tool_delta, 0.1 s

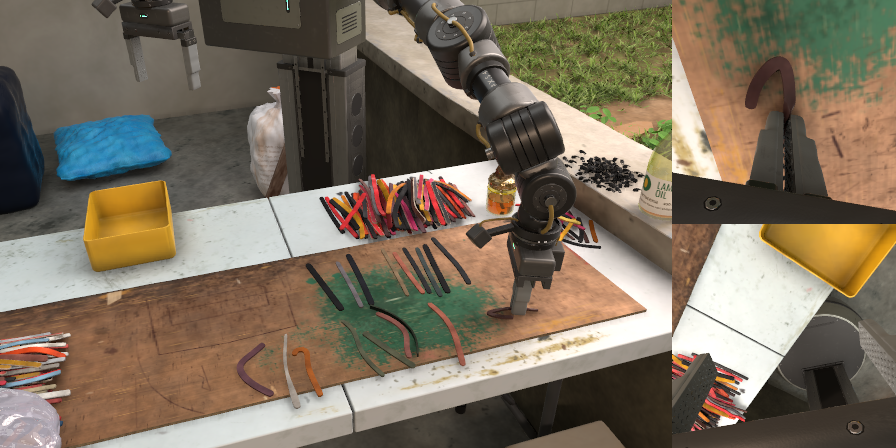R -302 301 1005, 0 100 0, -87 0 49, 110. L 261 599 733, -5 100 1, 11 0 99, 4. Camera 616, -2 52 86, 100 4 0

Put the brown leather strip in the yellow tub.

R500500500 L501500492500500500496
